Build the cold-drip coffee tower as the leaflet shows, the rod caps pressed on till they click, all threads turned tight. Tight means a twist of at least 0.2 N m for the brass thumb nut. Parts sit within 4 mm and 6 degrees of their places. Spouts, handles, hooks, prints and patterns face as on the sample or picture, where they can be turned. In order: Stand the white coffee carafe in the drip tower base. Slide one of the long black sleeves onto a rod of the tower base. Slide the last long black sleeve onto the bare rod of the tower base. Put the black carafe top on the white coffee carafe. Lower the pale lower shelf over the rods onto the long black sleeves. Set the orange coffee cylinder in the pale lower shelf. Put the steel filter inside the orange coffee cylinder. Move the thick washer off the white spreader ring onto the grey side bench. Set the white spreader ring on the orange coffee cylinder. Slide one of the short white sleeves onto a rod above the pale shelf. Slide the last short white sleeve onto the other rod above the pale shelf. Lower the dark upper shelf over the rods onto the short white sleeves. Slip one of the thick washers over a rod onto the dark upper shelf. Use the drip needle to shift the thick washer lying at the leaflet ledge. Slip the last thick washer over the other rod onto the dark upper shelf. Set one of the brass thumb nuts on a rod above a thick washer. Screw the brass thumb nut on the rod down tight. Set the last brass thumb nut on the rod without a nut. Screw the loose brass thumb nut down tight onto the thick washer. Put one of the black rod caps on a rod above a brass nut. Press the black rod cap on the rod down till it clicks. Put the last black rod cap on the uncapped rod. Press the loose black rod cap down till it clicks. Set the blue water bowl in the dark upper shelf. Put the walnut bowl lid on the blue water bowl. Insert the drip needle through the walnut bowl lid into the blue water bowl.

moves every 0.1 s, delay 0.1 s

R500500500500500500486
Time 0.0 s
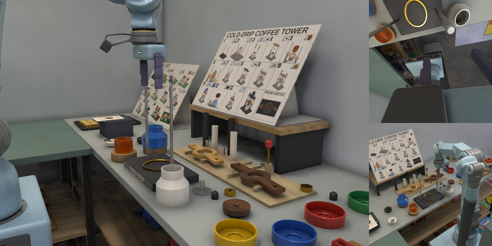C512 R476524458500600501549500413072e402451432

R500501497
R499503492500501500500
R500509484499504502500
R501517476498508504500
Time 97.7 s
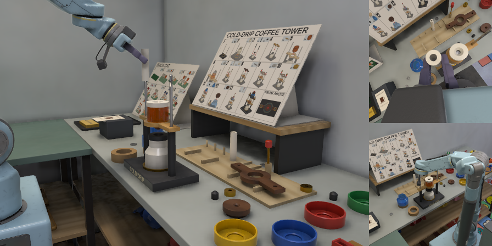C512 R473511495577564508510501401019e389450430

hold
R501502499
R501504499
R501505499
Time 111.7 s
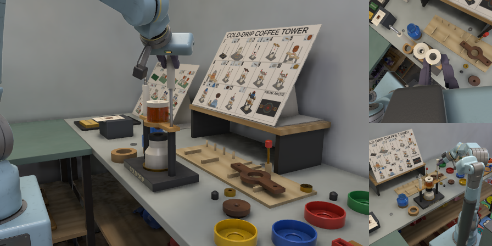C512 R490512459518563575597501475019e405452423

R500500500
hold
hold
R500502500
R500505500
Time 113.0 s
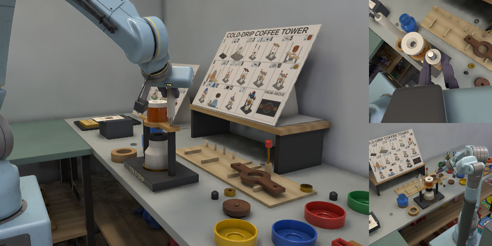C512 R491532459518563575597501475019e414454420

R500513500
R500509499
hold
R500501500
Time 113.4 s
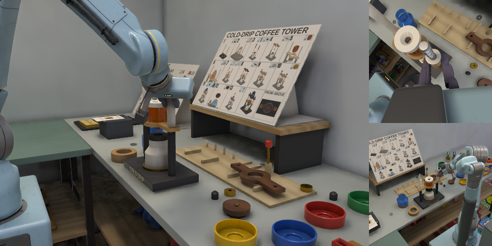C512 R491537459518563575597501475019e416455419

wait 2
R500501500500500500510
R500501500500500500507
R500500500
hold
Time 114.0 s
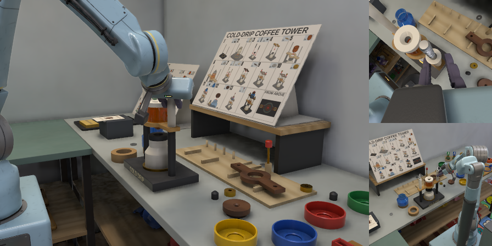C512 R491537459519563575597501475026e417455419

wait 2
R499500500
hold
R499499499
R498496495
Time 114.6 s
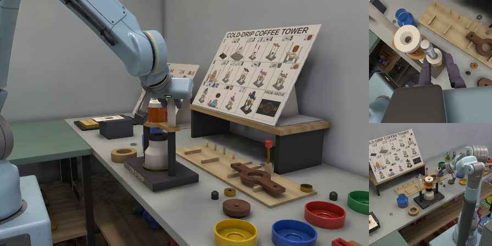C512 R490537459519563575597501475026e416455419

R497492490
R497488485
R501489482499500500500
R513497480496498501500
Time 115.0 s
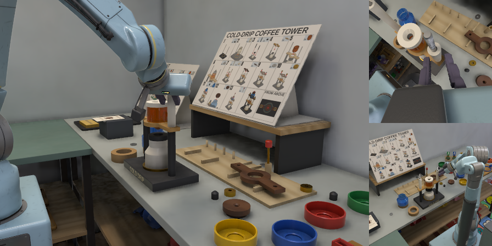C512 R489534455519563575597501475026e414454419

R526508483492496502500
R536522489488495503500
R539531496484494503500
R537537503483493502500
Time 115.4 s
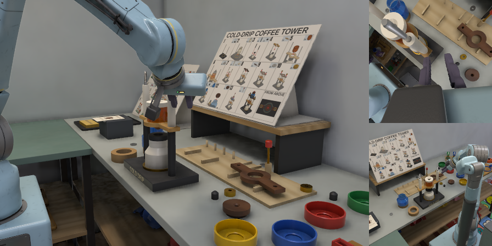C512 R499537448513572568598501480026e423457415

R536540509483493502500
R534541512483493501500
R534540513482493501500
R534539512482493500500
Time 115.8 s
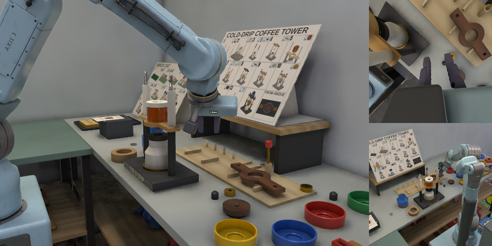C512 R515553451504587549600501490026e443467419

R535538511483493500500
R534534508484493500500
R530528505486494499500
R522519503490496499500
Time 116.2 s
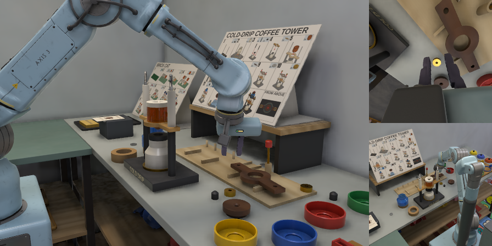C512 R530569455499597526600500501026e459481430

R514511501494498499500
R507505500
R502502500499500500500
R500500500
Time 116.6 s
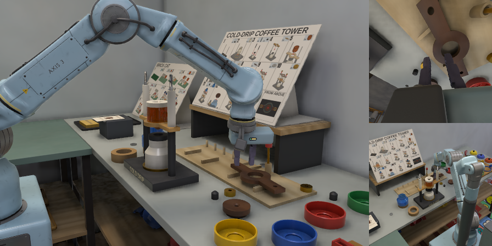C512 R536575455500599516600500505026e465488435

hold
R500501500
R500506500
R500513500
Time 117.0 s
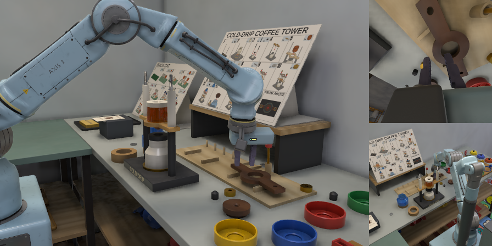C512 R536575456500599515600500505026e465488435

R500517500
R501518500
R502514500
R503509500
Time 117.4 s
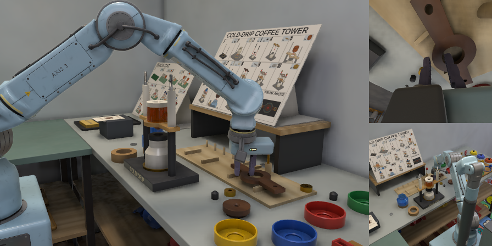C512 R537583456499599516600500505026e468491435

hold
hold
hold
hold
R500500500500500500486
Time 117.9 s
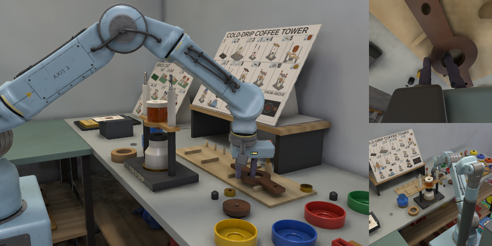C512 R537584456499599516600500505026e469492436

hold
hold
hold
hold
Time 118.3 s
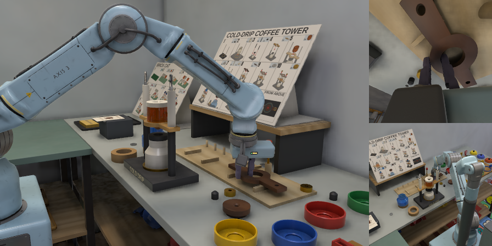C512 R537584456499599516600500505019e469492436

hold
R500499500500500500490
R500494500
R499486500
R494475503
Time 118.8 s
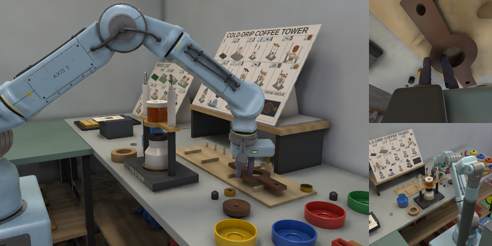C512 R537581456499599516600500505019e468491435

R487466507
R480460511
R476458513
R473459514
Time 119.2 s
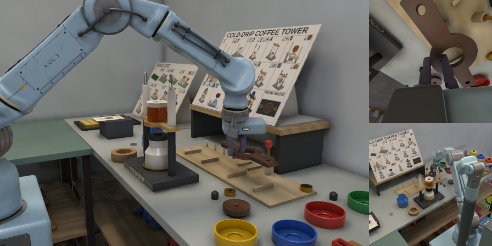C512 R529565460500599516600499504019e458479437

R471459514
R470461513
R469462514500499500500
R468461514500497500500
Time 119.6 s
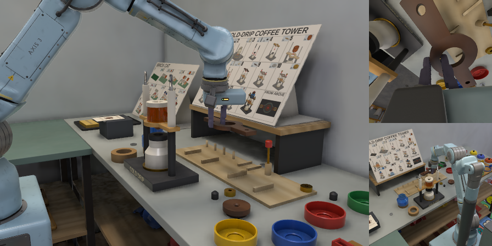C512 R518550465500599516600499505019e447470438

R468462512500496500500
R467462512500493501500
R466463512500492501500
R465464510500495501500
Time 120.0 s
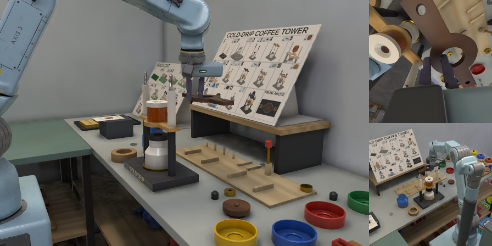C512 R502531471498599515599500514019e428460437

R463464509500498500500
R461467508500499500500
R461472506
R461479503
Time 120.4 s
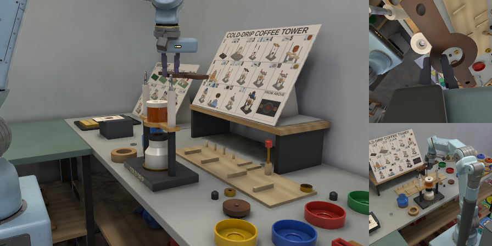C512 R484517474498599515599500516019e412453435

R464489501
R474498500
R485502500
R494503500
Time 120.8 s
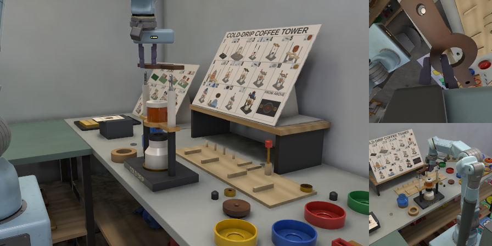C512 R473514474498599515599500516019e401451433

hold
hold
R501500500500501500500
R501502500500504500500
R501505500500507500500
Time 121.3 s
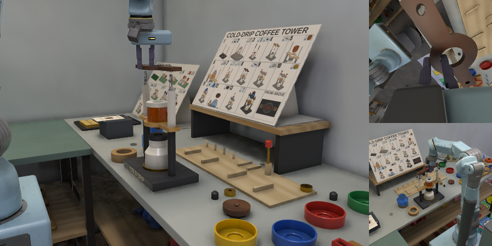C512 R472515475498599515599500515019e401451433

R500506500500505500500
R500506500
R500508500
R500511500
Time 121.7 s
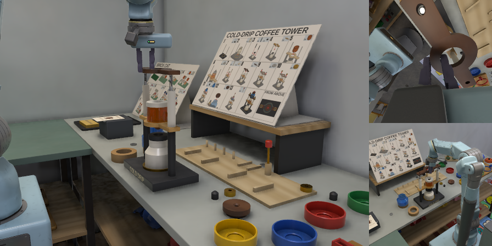C512 R473518475498599516600500509019e401451433

R500513500
R500513500
R500511500
R500508501
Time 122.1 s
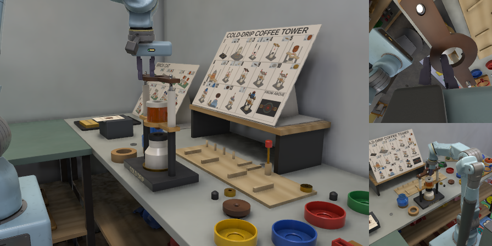C512 R473523475498599516600500509019e402451434

R499504500
R499501499
R501500499
R502501499
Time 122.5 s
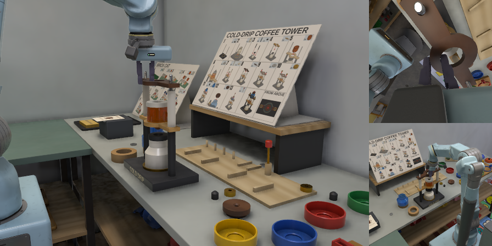C512 R472525475499599516600500509019e403451434

R501503500
R499505500
R499505501
R500504500
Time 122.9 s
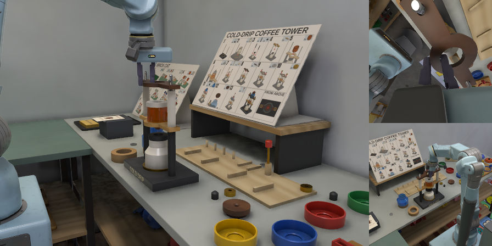C512 R473526474498599515600500509019e403452434

R500502500
hold
hold
R500501500500500500512
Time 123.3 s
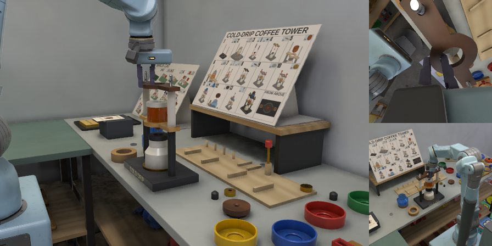C512 R473527475499599516600500509019e403452434

hold
hold
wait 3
R499500500
hold
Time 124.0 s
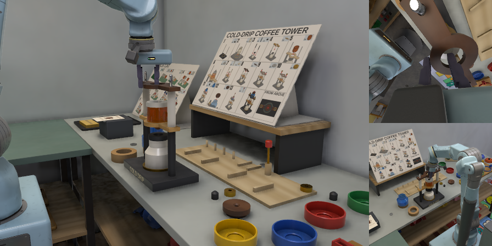C512 R473527475499599516600500509031e403452434

R498496500
R499490500
R495486501
R488484504
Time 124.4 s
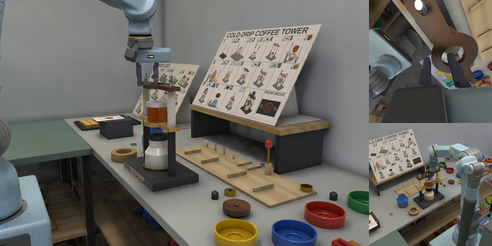C512 R472524475499599516600500509031e401451433

R477487510500501500500
R466496518499502500500
R460506527498502500500
R461514533498502500500
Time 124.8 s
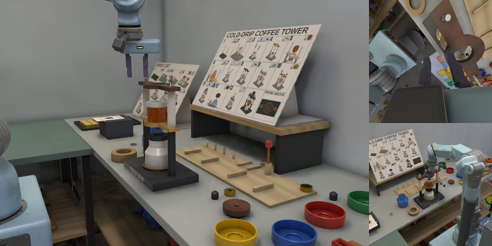C512 R460521480499599515600500507031e393450432

R467520537498502500500
R474525540498502500500
R481529543498502500500
R488531543498503500500
